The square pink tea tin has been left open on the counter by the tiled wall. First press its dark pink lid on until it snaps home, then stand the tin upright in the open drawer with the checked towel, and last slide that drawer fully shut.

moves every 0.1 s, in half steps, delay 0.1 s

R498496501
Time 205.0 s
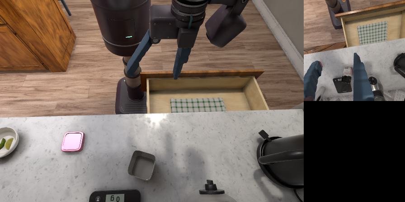C562 R514588318500600499600500503116e490471358

R491500501497500499500
R483506499494500499500
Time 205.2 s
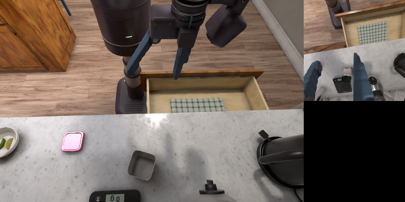C562 R514588318500600499600500504116e490471358

R465514493492500498500
R446524481485502498500
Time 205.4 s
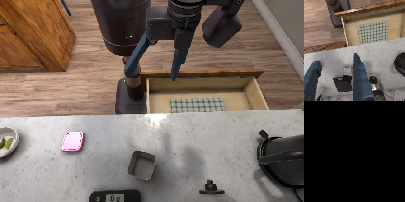C562 R511589318500600497600500504116e489471358

R429532473479502496500
R414540471475502497500
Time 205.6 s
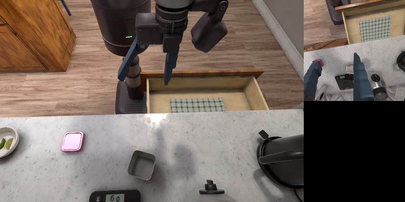C562 R505593315501600490600499503116e485471358

R405544467472502496500
R400548468472504496500
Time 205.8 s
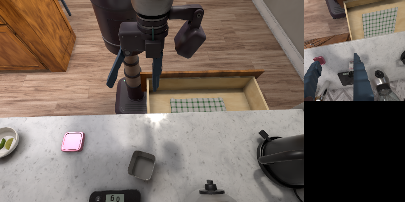C562 R495598312502598481600498503116e480473359

R402548467471504495500
R402546467470502497500
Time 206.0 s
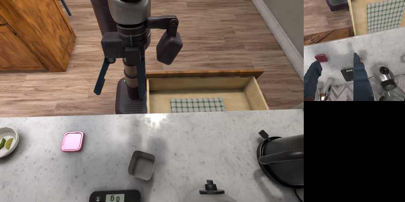C562 R485603308504596471600497502116e474476359

R400546468470502497500
R401546469470502497500
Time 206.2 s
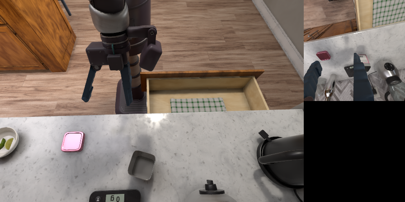C562 R475609304505592462600496502116e469480358

R402544467468502498500
R401546469468504498500
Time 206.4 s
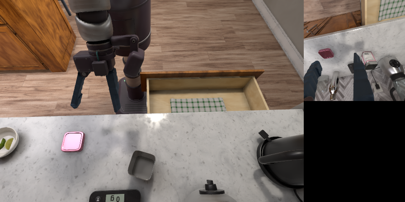C562 R464614300506588452600494503116e464486356

R402546467468504498500e462596469
R401544465467502499500
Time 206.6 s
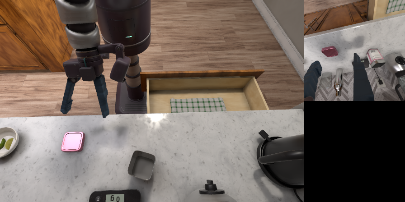C562 R454620297507582443600494502116e460495353

R411540470469502500500
R424532476475502501500
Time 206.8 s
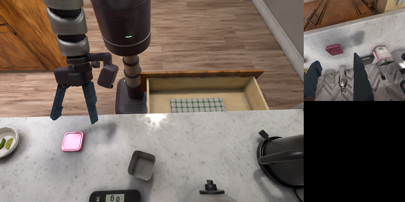C562 R443625293507576435600493503116e454505349

R445524483481502500500
R463514490486502499500
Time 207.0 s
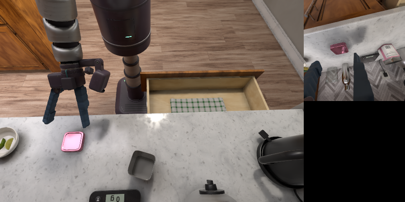C562 R436628291507571430600494504116e448514348

R482506494491502501500
R494500499
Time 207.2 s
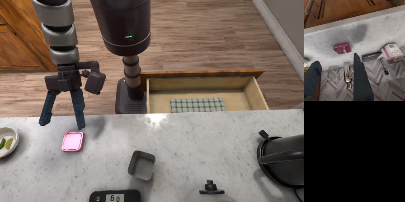C562 R432630290507568427600493503116e444519347

hold
hold
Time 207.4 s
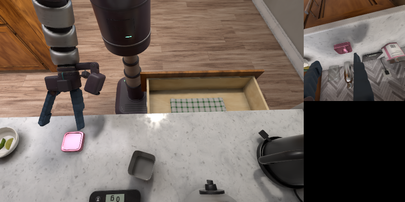C562 R432630290507567426600494503116e443521347

hold
hold
hold
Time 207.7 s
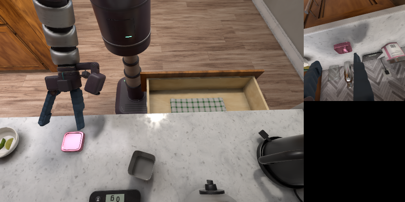C562 R432630290506567426600494503116e443521347

R500494500
hold
R501494502
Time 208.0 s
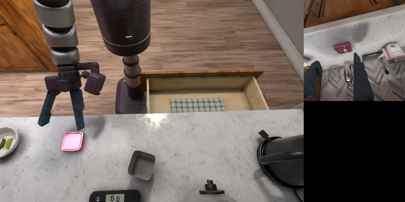C562 R432630289506567426600494503116e443521347

hold
hold
